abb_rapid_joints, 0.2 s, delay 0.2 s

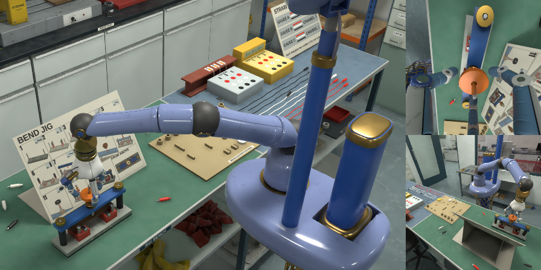R joints -71 62 -44 54 38 76 56, 443 485 154, 3 -1 -100, 94 -34 3, 65, tips 0 -40 146, 35 20 147, -35 20 147. Torso joints 595. Base. Camera -542 1180 1218, 51 -63 -58, -75 -66 5
MoveAbsJ [-70.6,61.7,-44.2,53.7,37.7,75.8,55.6], vmax, fine, tool0;
g_MoveTo 64.8;
Set_thumb [0.0,-40.5,146.1];
Set_index [34.9,20.1,146.5];
Set_middle [-35.2,19.9,146.7];
Set_torso [594.8];
Set_base [0.0,0.0,0.0];

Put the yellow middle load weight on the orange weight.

MoveAbsJ [-70.3,60.8,-44.3,52.6,37.1,77.4,56.1], vmax, fine, tool0;
g_MoveTo 66.1;
Set_thumb [0.0,-41.0,146.1];
Set_index [36.0,20.3,146.5];
Set_middle [-35.9,20.4,146.6];
